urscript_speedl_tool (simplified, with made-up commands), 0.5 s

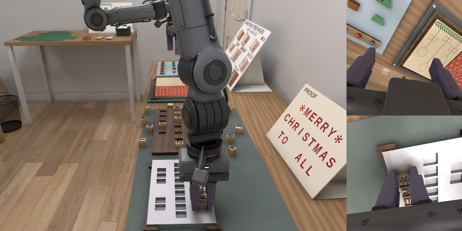R 56 426 466, 0 100 0, -100 0 -2, 21. L 0 318 1421, 0 100 0, 36 0 -93, 94. Base. Camera 465, 0 43 90, 100 1 0

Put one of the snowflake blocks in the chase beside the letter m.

right: speedl(in_tool([0.000, 0.000, 0.000, 0.00, 0.00, 0.00]), a=5)
right: rq_move(157)
left: speedl(in_tool([0.000, 0.000, 0.000, 0.00, 0.00, 0.00]), a=5)
left: rq_move(0)
set_base([0.000, 0.000, 0.000])
